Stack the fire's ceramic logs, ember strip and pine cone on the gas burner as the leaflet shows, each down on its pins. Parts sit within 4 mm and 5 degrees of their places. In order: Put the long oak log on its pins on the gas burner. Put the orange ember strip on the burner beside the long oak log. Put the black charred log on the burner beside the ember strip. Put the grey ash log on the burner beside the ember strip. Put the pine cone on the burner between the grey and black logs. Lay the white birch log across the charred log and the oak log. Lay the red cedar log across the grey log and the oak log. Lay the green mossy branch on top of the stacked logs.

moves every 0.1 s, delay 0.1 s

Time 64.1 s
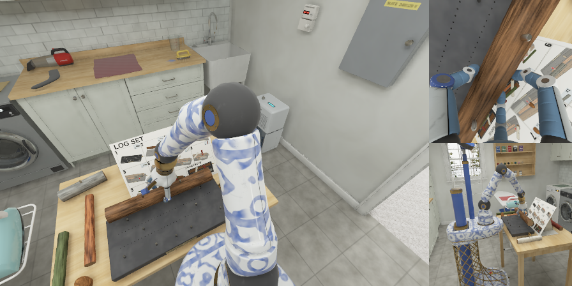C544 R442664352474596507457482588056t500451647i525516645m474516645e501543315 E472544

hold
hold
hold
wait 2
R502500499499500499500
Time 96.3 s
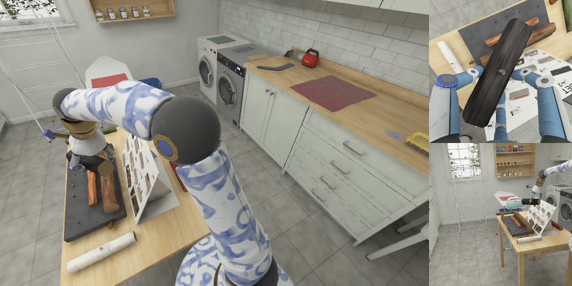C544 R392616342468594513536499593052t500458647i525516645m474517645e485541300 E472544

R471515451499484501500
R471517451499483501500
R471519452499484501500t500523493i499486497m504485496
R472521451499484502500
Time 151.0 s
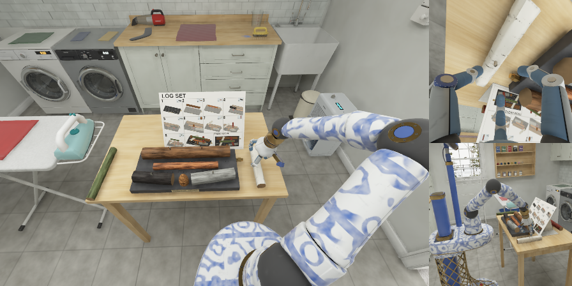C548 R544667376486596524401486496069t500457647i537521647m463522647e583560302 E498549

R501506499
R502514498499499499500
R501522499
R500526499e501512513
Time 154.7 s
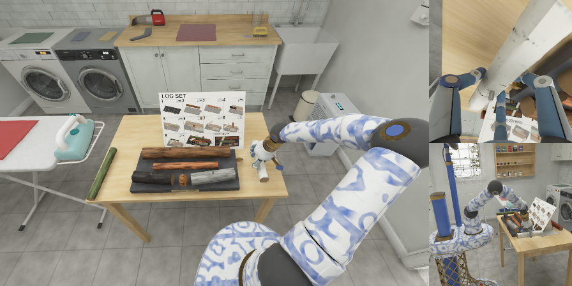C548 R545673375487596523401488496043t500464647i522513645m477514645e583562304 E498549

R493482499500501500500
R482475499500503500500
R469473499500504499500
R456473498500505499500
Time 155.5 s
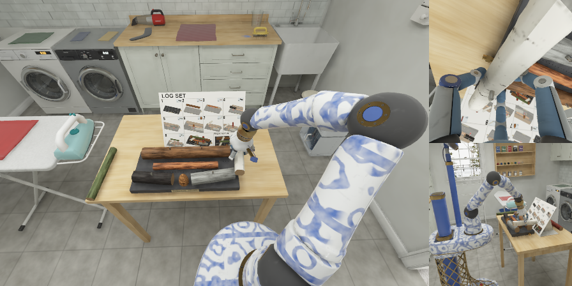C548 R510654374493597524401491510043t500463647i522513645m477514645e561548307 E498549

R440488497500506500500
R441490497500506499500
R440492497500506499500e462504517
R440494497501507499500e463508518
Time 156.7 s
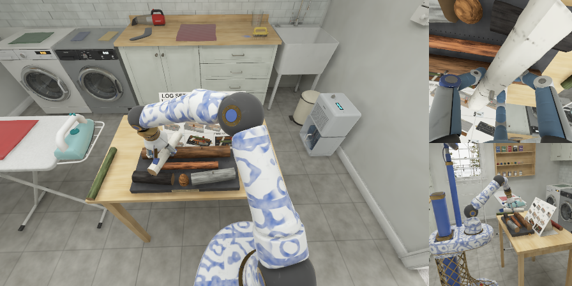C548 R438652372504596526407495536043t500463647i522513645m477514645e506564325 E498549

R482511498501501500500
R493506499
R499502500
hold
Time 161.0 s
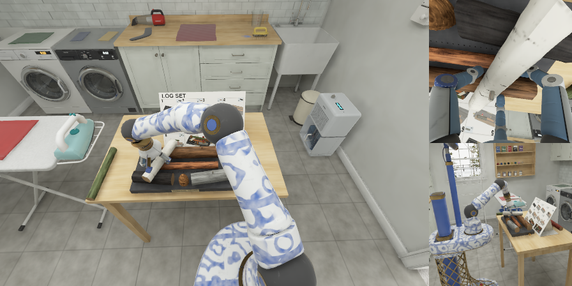C548 R434663371506596526407495537068t500458647i536521646m463522647e501570327 E498549

R501486500
R500478499
R500472500
R500469500e506491496
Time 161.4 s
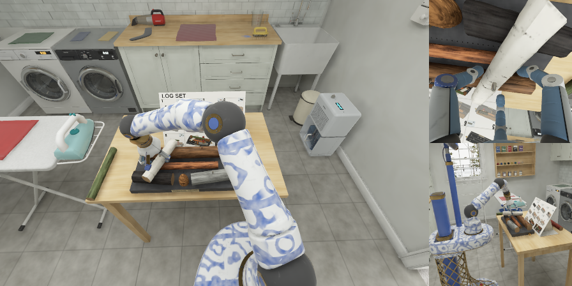C548 R434656371505596526407495537068t500458647i536521646m463522647e502566325 E498549

R500470500
R500476501
R500483500
R500492499
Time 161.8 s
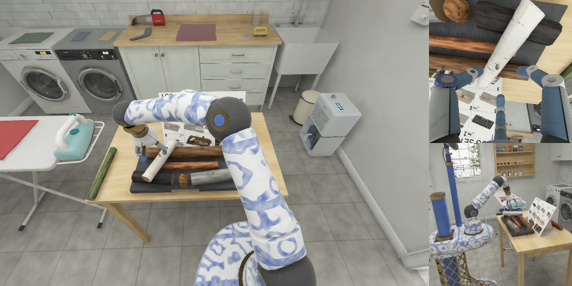C548 R434644371505596526407495537068t500458647i536521646m463522647e504563323 E498549

R500497500
hold
hold
hold
B500498503
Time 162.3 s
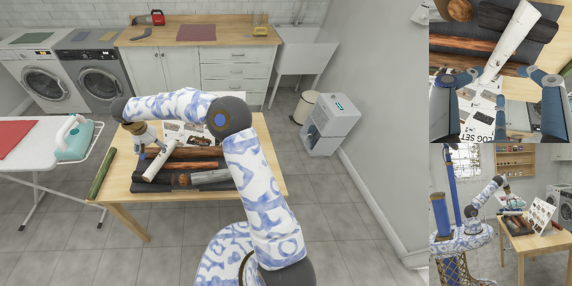C548 R434642371506596526407495537068t500458647i536521646m463522647e504563323 E498549

B499494508
B498489514
B497484519
B497480524
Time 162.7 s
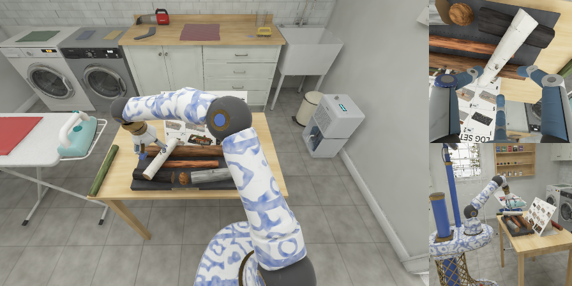C548 R434643371506596526407495537068t500458647i536521646m463522647e504563323 E498549

B497476530
B496471535
B496467540
B495464545
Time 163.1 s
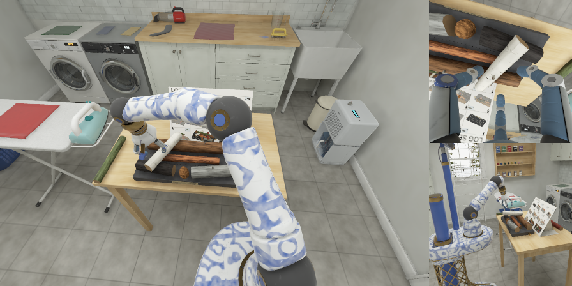C548 R434642371506596526407495537068t500458647i536521646m463522647e503563324 E498549

B495461549
B495457553
B495453558
B494450561
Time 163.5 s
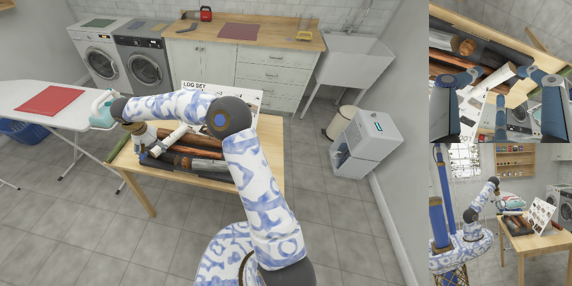C548 R434643371506596526407495537068t500458647i536521646m463522647e503563324 E498549

B494448564
B494446567
B494444569
B494442572
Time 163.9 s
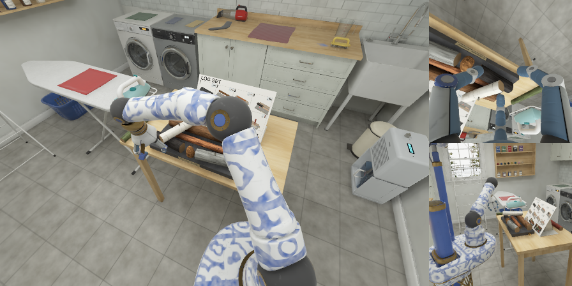C548 R434643371506596526407495537068t500458647i536521646m463522647e504563323 E498549

B494440574
B494439575
B494438575
B494438576
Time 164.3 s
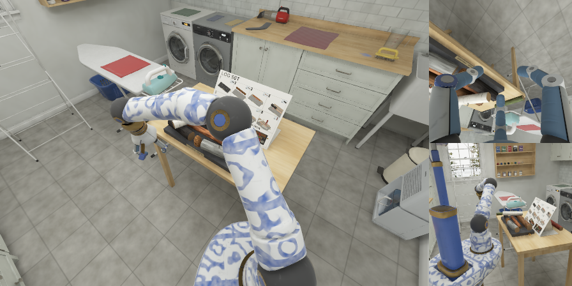C548 R434642371506596526407495537068t500458647i536521646m463522647e504563323 E498549

B494438577
B494439576
B494440574
B494441572
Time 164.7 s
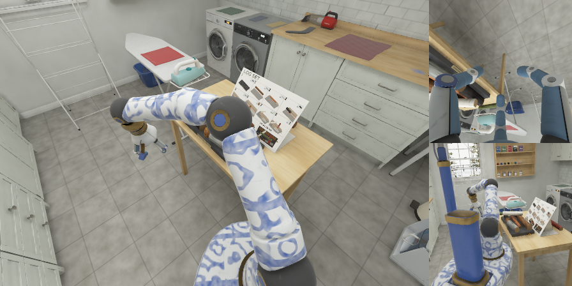C548 R434642371506596526407495537068t500458647i536521646m463522647e504563323 E498549

B494441572
B494443570
B494446567
B494448564
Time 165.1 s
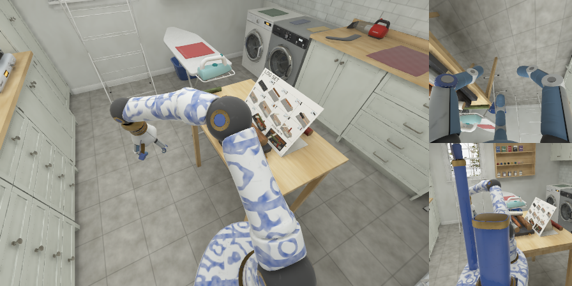C548 R434643371506596526407495537068t500458647i536521646m463522647e503563324 E498549

B494450562
B495454558
B495457554
B495460549
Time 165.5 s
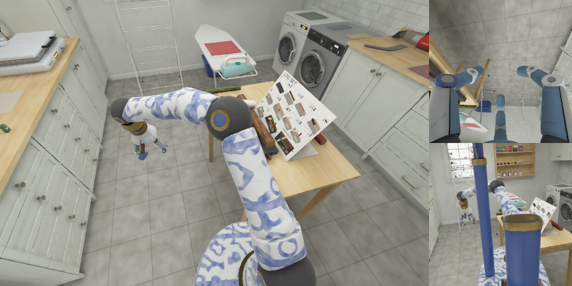C548 R434643371506596526407495537068t500458647i536521646m463522647e504563323 E498549

B495463545
B496467541
B496471536
B496476530
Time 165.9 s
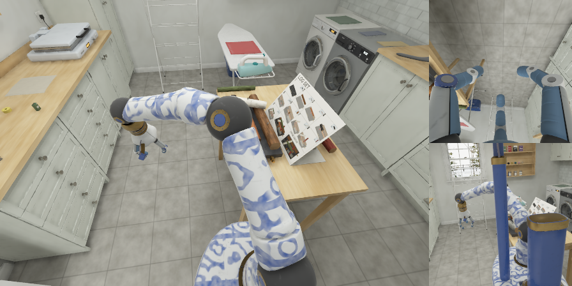C548 R434642371506596526407495537068t500458647i536521646m463522647e503563323 E498549

B497480525
B498484519
B498488514
B499493509
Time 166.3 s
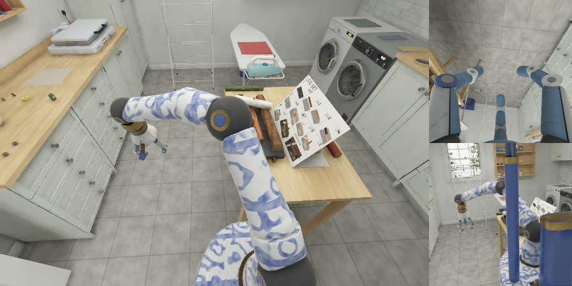C548 R434643371506596526407495537068t500458647i536521646m463522647e503563323 E498549

hold
B500495500
B500486499
B500476500
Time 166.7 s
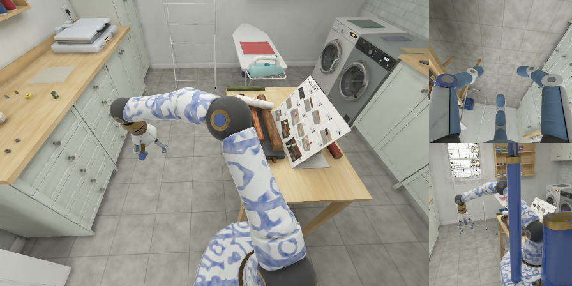C548 R435643371506596526407495537068t500458647i536521646m463522647e503563323 E498549

B501467500
B501460500
B501453500
B502447500
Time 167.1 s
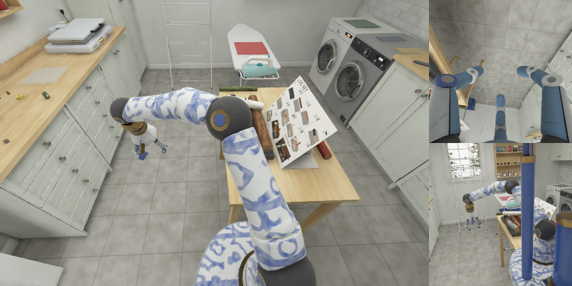C548 R435643371506596526407495537068t500458647i536521646m463522647e504563323 E498549

B502442500
B502439500
B502438500
B502437500
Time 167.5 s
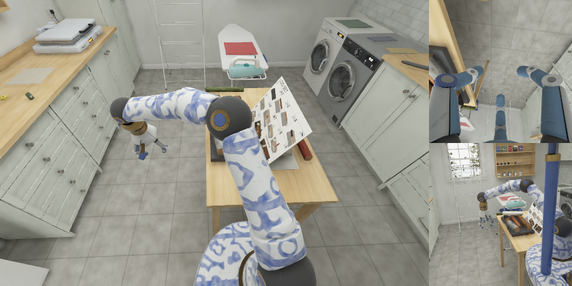C548 R434642371506596526407495537068t500458647i536521646m463522647e504563323 E498549

B501438500
B501441501
B502445501
B502450500
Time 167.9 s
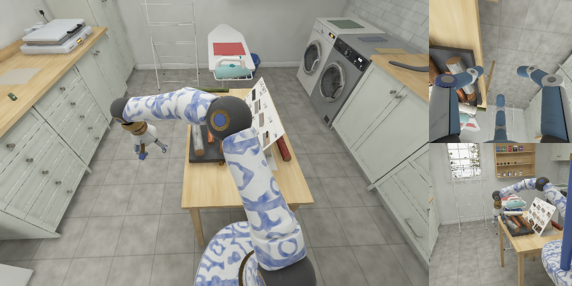C548 R434642371505596526407495537068t500458647i536521646m463522647e503563323 E498549

B501456499
B501464500
B501472500
B500481500
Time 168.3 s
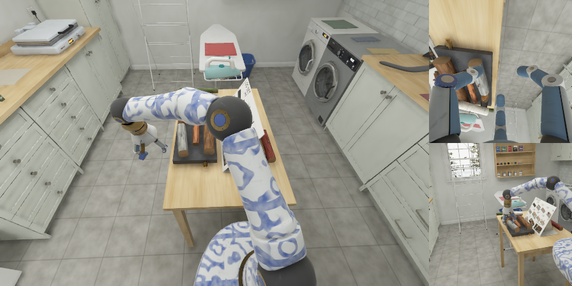C548 R434643371505596526407495537068t500458647i536521646m463522647e502563323 E498549

B500491500
hold
hold
hold
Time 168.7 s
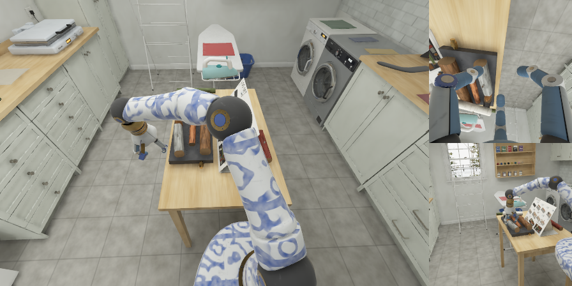C548 R435643371506596526407495537068t500458647i536521646m463522647e504563323 E498549

hold
hold
R501499500
R506493498i501501501
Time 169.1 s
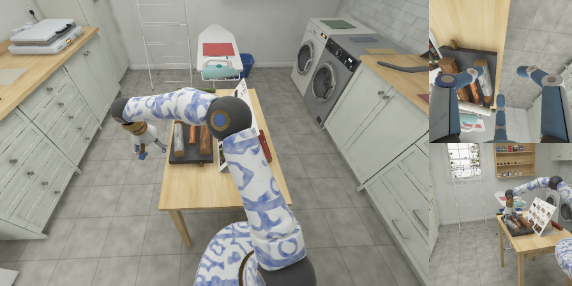C548 R435642371506596526407495537068t500458647i536521646m463522647e504563323 E498549

R512486497
R520478496i501501500
R529471495500499500500
R538467496500497500500
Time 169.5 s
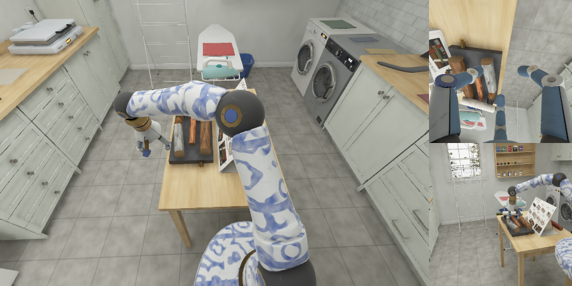C548 R443633369505596527407495537069t500458647i537522647m463522647e512554319 E498549

R545464498499496500500
R549466500499496500500e540475478
R551468503499495500500
R553471505499495500500
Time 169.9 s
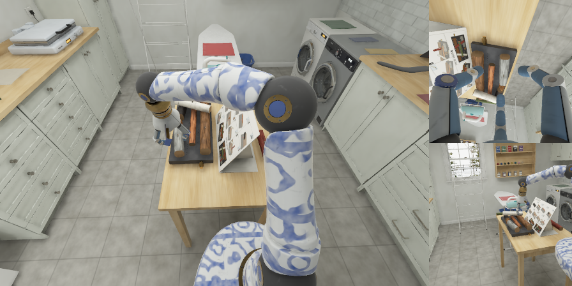C548 R463619369502596527405494530069t500458647i537522646m463522647e529543308 E498549

R554474507500495500500
R556477509500494499500
R557479510499494499500e525491476
R557482512499494500500e524495480
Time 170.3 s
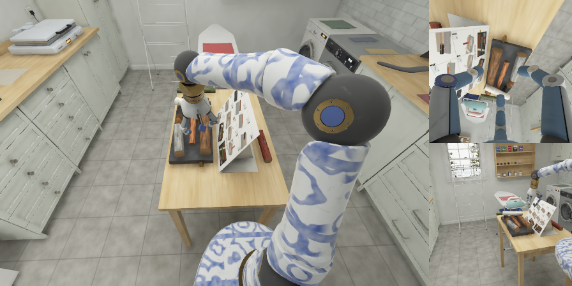C548 R487609372500596526403494522069t500458647i537522646m463522647e541537295 E498549

R557485514500495500500e522497483
R558489515500495500500e522499488
R558492515500494499500e523502493
R557496517500494499500e525506498
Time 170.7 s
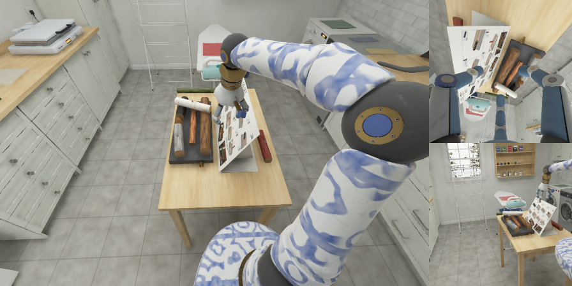C548 R512604378497596526401493513069t500458647i537522646m463522647e551536290 E498549

R557500518500495500500e527509503
R557504520501495500500e528512506
R556509520501495499500e529515509
R553514521501495499500
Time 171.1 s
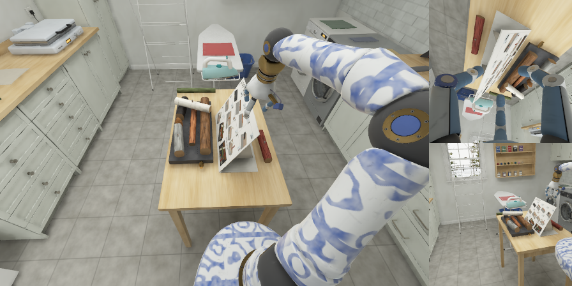C548 R537605387494596526400493504069t500458647i537522646m463522647e563542292 E498549

R551520522501495500500
R547528522500495500500
R542535522500496499500
R533542521501497499500
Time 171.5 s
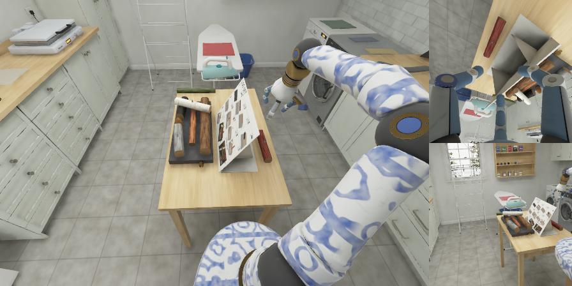C548 R558617396492596526400492496069t500458647i537522646m463522647e575552300 E498549

R525548520
R516552518
R507556515e511526519
R498557512
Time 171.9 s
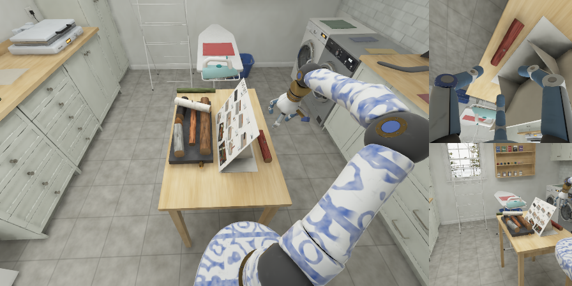C548 R566639404491596526400492495069t500458647i537522646m463522647e582564308 E498549

R491556509
R486551507
R486543504
R488532502
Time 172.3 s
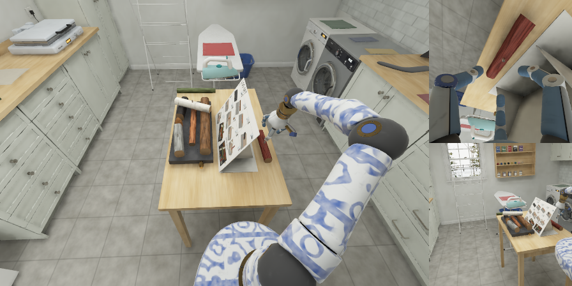C548 R561664407492596526400493495069t500458647i537522646m463522647e582573316 E498549

R491521501500499500500
R495510501
hold
hold
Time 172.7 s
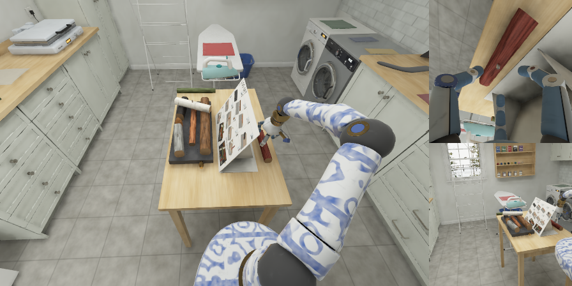C548 R559668408491596526400493494069t500458647i537522646m463522647e581575318 E498549

hold
R499506500
R497513500
R496521501500500499500
R497527501500499499500e500514508
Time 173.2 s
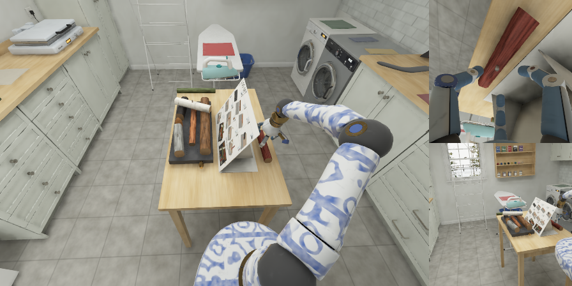C548 R559672408492596526400493494069t500458647i537522646m463522647e580577320 E498549

R498528500e502516507
R500524499t500503500i498499500m502498500e501513506
R500519500t500509500i493496500m507496500e500510505
R500514500t500513500i490494500m510494500e500507504
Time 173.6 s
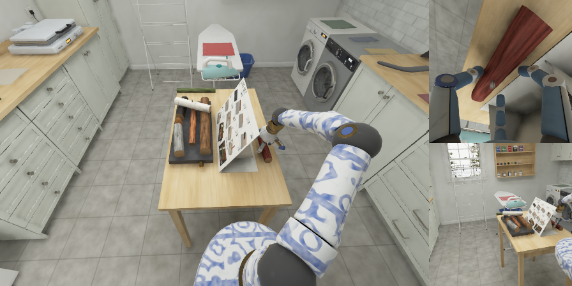C548 R558683408492596526400493493067t500459647i537521646m464521647e581583323 E498549

R499507500t500499500i490494500m511494500e500504502
Ri490494500m501499500
R500502500t500507498i499499500m502497499
Rt500516496i494496497m509494496
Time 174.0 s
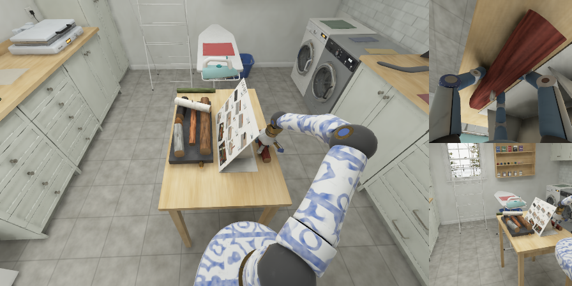C548 R558685408492596526400493493050t500462647i524515646m472516647e581584324 E498549

Rt500520494i489493494m516491493
Rt500517495i488490494m516489493
Rt500517495i488489494
Rt500518495i491489496m507488496
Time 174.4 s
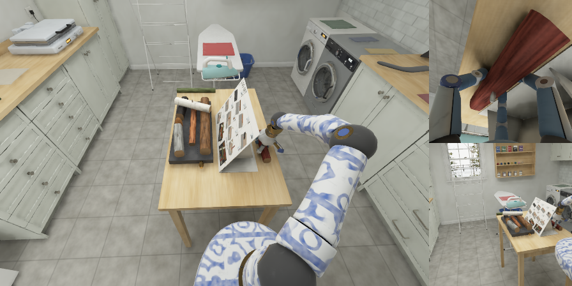C548 R558686408492596526400493494041t500466646i520516644m480517644e581584324 E498549

Ri493490497m506488497
hold
R500499500
Ri494489496m505487496
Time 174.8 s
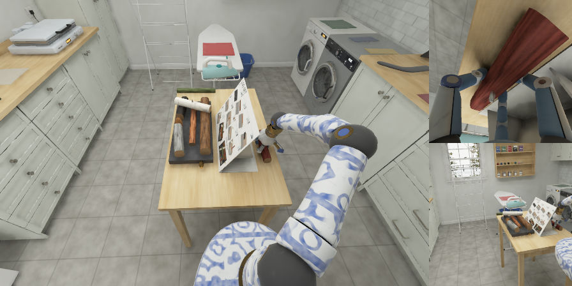C548 R558686408492596526400493494041t500466647i519515644m480517644e581584323 E498549

R500497500
R500488500
R500477500
R500465500t500519494i496489496m504487497
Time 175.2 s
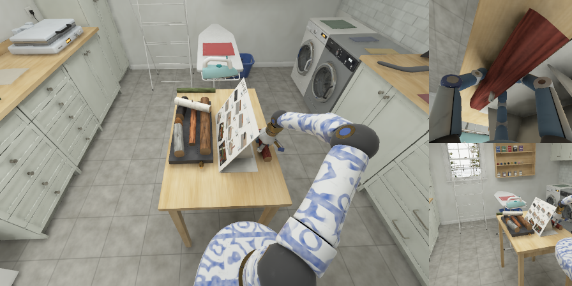C548 R558679408492596526400494494040t500465647i519515644m480516644e581581322 E498549

R500456500
R500453500
R500453500
R500453500
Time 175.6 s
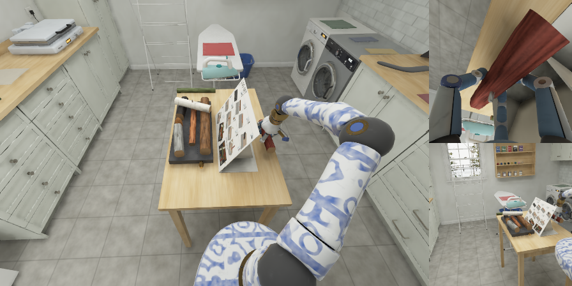C548 R558661408492596526400494493041t500465647i519515644m479516645e580572317 E498549

R501453500i497488497m504487496e498484490
R500454500e498487491
R500454501i498488497m503486496
R500453500
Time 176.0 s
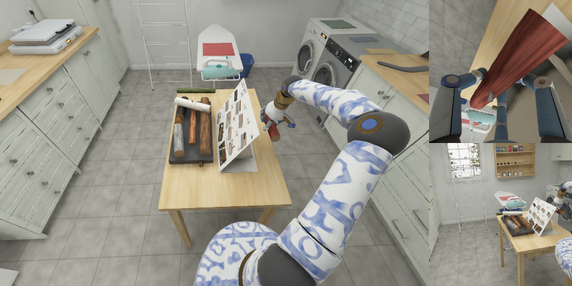C548 R558641408492596526400494493041t500465647i519515644m479516645e578565313 E498549

R500453500t500520493m502487497
R501454500
R500455500
R500462500
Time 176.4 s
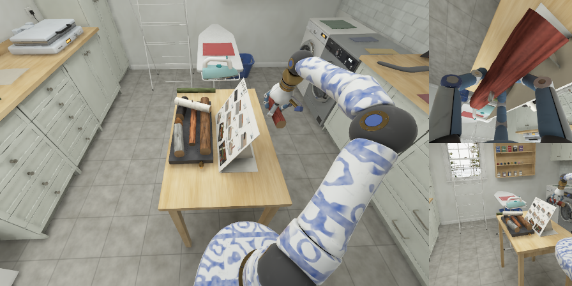C548 R558620408492596526400494493041t500465647i519514644m479515645e574559311 E498549

R500472500i498488497m501486497
R500485500
hold
hold
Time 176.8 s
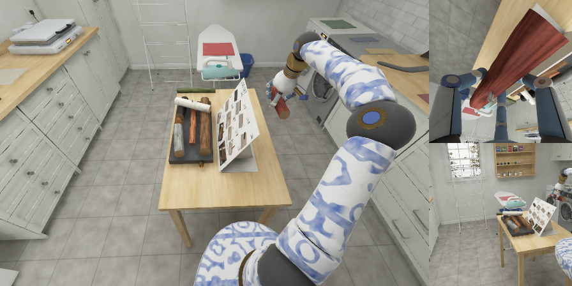C548 R558613408492596526400494493041t500465647i519514644m479515645e572558311 E498549

Ri499488498m500487498
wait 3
R500500500
hold
hold
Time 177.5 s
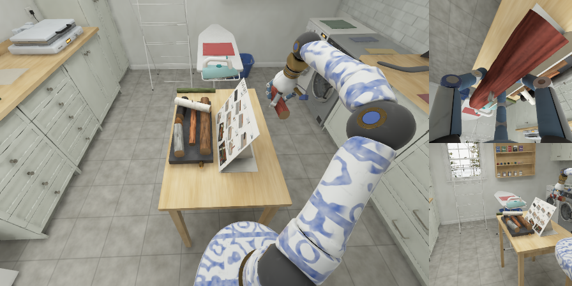C548 R558613408492596526400494493041t500465647i519514644m478515645e572558311 E498549

hold
B500501499
B499505498
B499510496
B498515494
